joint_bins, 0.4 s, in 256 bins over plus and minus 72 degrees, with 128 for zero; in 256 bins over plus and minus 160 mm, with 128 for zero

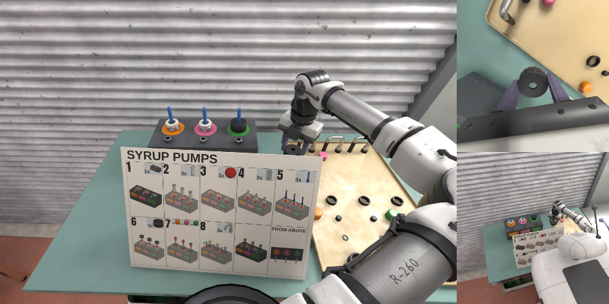R joints 68 102 -90 93 -79 89 64, 748 -194 102, 0 -1 -100, -64 -77 0, 52. Torso joints 672. Base. Camera 252 2 567, 72 2 -69, 2 -100 0

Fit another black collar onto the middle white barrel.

117 134 137 131 134 135 105 97 128 128 128 128
